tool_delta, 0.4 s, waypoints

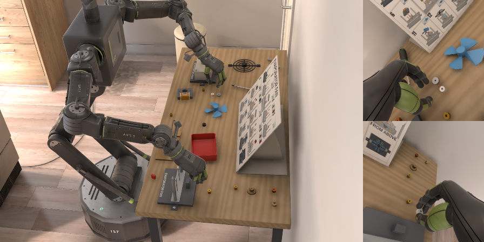R -32 1249 1125, 0 100 0, 95 0 -33, 5, tips 15 36 124, 24 58 125, 7 55 125, -10 43 56, -22 42 51. L 65 1279 1734, 0 100 -1, -90 0 44, 26, tips 15 -27 124, 24 -67 125, 7 -67 125, -10 -40 67, -21 -39 60. Base. Camera 2193, -4 65 76, 100 7 0

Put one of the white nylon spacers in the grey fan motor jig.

R522447469501501448495t500509497i499495498m499496498r500499500l501500501 L515496505499500551499t500500500i500500500m500500500r500500500l501500500
